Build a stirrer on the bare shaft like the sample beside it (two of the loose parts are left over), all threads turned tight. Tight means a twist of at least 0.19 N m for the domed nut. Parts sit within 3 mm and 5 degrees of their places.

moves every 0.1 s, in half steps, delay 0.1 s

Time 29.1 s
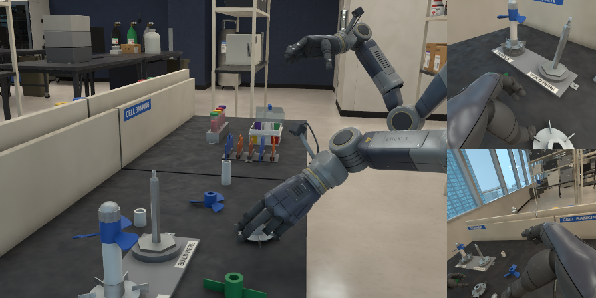C515 R562519564466552422406473523096t515488623i521606624m504606625r487607622l472604602e639563569 L518593453453579538563500578054t515488624i524418625m506419625r490460566l478461560e603542390

L517490557
L518492565e464518536
L515498559
L511504547
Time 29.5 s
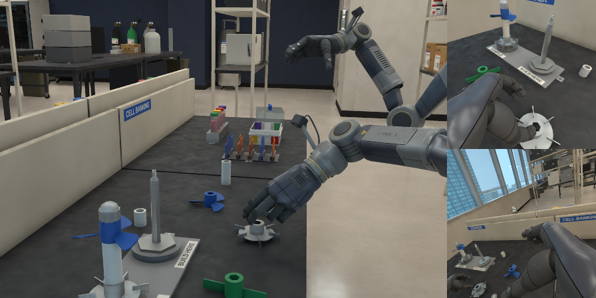C515 R562519564466552422406473523096t515488623i521606624m504606625r487607622l472604602e639563569 L521592466453579538563500578054t515488624i524418625m506419625r490460566l478461560e597547398

L504508530
L501510512
L502506504
hold
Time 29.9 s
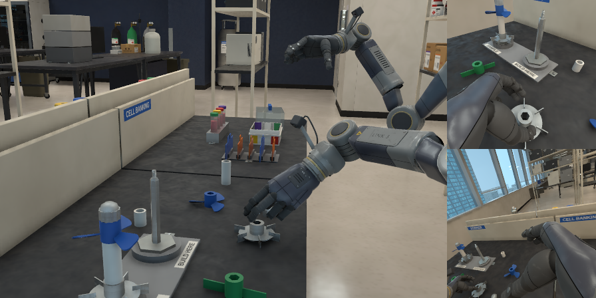C515 R562519564466552422406473523096t515488623i521606624m504606625r487607622l472604602e639563569 L521594470453579538563500578054t515488624i524418625m506419625r490460566l478461560e595549401

hold
L500508500t500495500i500504500m500504500
L500520500498500498500t500487500i500512500m500512500
L500530500i500512500e496502504
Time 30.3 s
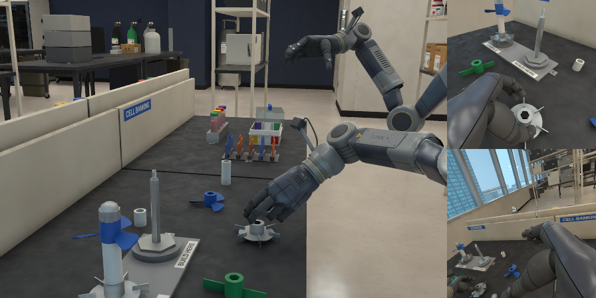C515 R562519564466552422406473523096t515488623i521606624m504606625r487607622l472604602e639563569 L521596470453580538563500578046t515483624i524422625m506423625r490460566l478461560e595550402

L500534500500502500500t500489500i500512500m500512500
L502528500t500491500i500505500
L502518498t500498500i500505500m500502500
L502510500t500501500i500501500
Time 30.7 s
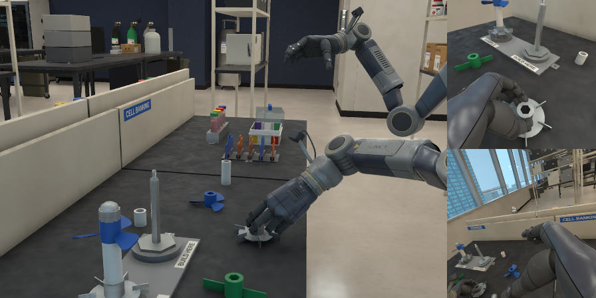C515 R562519564466552422406473523096t515488623i521606624m504606625r487607622l472604602e639563569 L521602470454580538564500577026t515474625i524433626m506433625r490460566l478461560e596551402

Lt501491497i499506498m500505498r500500499l501500499
Lt502481494i499510497m500509497r500500497l501500497
R502498500
Li499510498r500500497
